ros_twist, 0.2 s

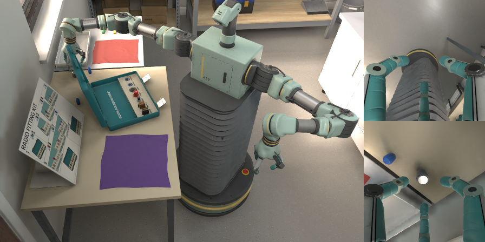R 295 -802 80, 12 -7 -99, 86 -48 14, 66, tips 0 -41 147, 35 21 147, -36 20 147. L 353 385 174, 0 0 -100, 100 -10 0, 64, tips 0 40 147, 34 -20 147, -34 -20 147. Base. Camera 1180 569 1259, -56 -39 -73, -59 81 2

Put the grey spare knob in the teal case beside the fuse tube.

right_twist: {linear: {x: 0.000, y: 0.002, z: -0.114}, angular: {x: 0.00, y: 0.00, z: 0.00}}
right_gripper: {position: 0.057}
right_thumb: {thumb_x: 0.000, thumb_y: 0.026, thumb_z: 0.000}
right_index: {index_x: -0.025, index_y: -0.012, index_z: 0.000}
right_middle: {middle_x: 0.016, middle_y: -0.012, middle_z: 0.000}
left_twist: {linear: {x: 0.000, y: 0.000, z: 0.000}, angular: {x: 0.00, y: 0.00, z: 0.00}}
left_gripper: {position: 0.064}
left_thumb: {thumb_x: 0.000, thumb_y: 0.000, thumb_z: 0.000}
left_index: {index_x: 0.000, index_y: 0.000, index_z: 0.000}
left_middle: {middle_x: 0.000, middle_y: 0.000, middle_z: 0.000}
cmd_vel: {linear: {x: 0.000, y: 0.000}, angular: {z: 0.00}}
